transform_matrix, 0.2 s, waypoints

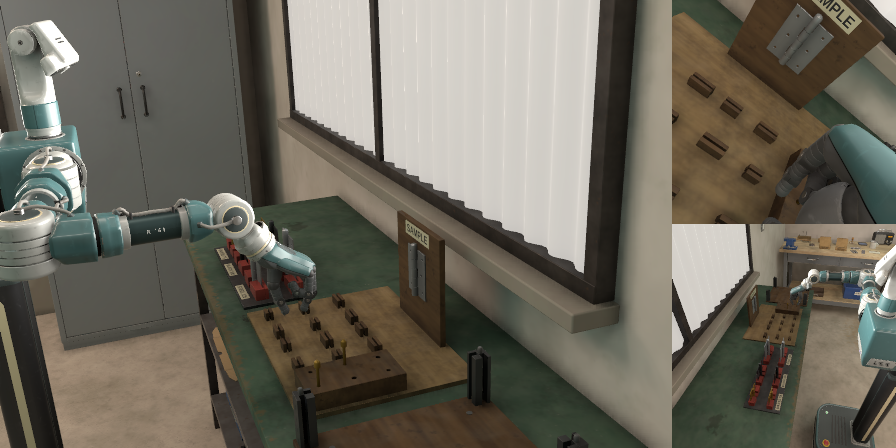R 458 -477 923, -1 0 -100, 100 1 -1, 10, tips 15 29 124, 15 64 126, 7 43 74, -10 40 66, -21 39 59. Base. Camera 187 -1647 1490, 28 90 -33, 95 -31 -6
matrix: -0.007 1.000 -0.006 0.458 1.000 0.007 -0.001 -0.477 -0.001 -0.006 -1.000 0.923; gripper: 0.010; thumb: 0.015 0.029 0.124; index: 0.015 0.064 0.126; middle: 0.007 0.043 0.074; ring: -0.010 0.040 0.066; little: -0.021 0.039 0.059
base: 0.000 0.000 0.000

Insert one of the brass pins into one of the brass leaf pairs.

matrix: -0.003 1.000 0.010 0.458 1.000 0.003 -0.010 -0.577 -0.010 0.009 -1.000 0.911; index: 0.015 0.063 0.126
